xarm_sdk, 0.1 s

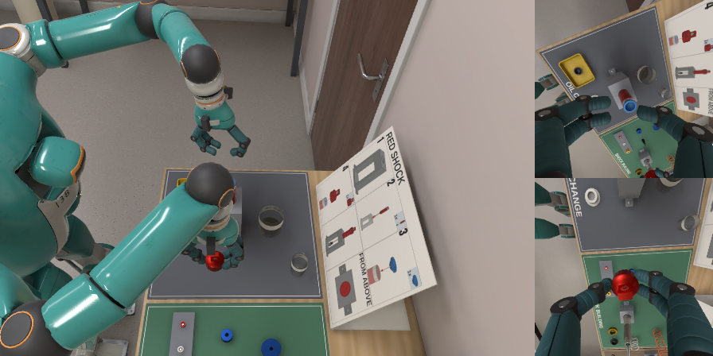R 498 -216 236, -1 0 -100, 100 1 -1, 29, tips 0 -23 145, 12 22 147, -12 23 146. L 509 40 258, 19 -7 -98, 89 -40 20, 31, tips 0 25 130, 12 -23 130, -12 -23 131. Base. Camera 543 -592 972, 7 62 -78, 100 -2 7
right.set_servo_cartesian([498.4, -215.6, 236.0, -179.6, 0.0, 90.4])
right.set_gripper_position(193)
right.move_thumb(0.0, -23.0, 145.4)
right.move_index(11.5, 22.1, 146.8)
right.move_middle(-11.5, 23.5, 146.5)
left.set_servo_cartesian([508.5, 40.2, 257.7, 168.2, -0.7, 66.2])
left.set_gripper_position(207)
left.move_thumb(0.0, 24.6, 129.7)
left.move_index(11.5, -23.4, 130.4)
left.move_middle(-11.5, -23.1, 130.8)
base.move(0.0, 0.0, 0.0)

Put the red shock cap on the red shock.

right.set_servo_cartesian([498.3, -215.8, 236.2, -179.7, 0.0, 90.4])
right.set_gripper_position(96)
right.move_thumb(0.0, -12.6, 142.4)
right.move_index(11.5, 13.9, 144.8)
right.move_middle(-11.5, 15.1, 144.4)
left.set_servo_cartesian([504.3, 57.7, 270.0, 163.4, -3.4, 55.4])
left.move_thumb(0.0, 25.0, 129.7)
left.move_index(11.5, -22.7, 130.2)
left.move_middle(-11.5, -23.5, 130.7)
base.move(-0.2, 0.1, 0.0)
